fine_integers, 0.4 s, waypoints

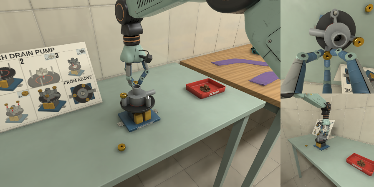R 519 288 142, -1 0 -100, -4 100 0, 20, tips 0 -18 146, 16 8 146, -16 9 146. Camera -51 311 422, 86 -6 -51, -10 -99 -5
51897,28842,14162,638,-31344,76,2009,0,-1791,14640,1581,849,14633,-1579,921,14612

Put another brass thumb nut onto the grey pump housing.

51931,28810,13507,-1965,-31357,130,473,0,-1152,14397,827,284,14290,-883,587,14303
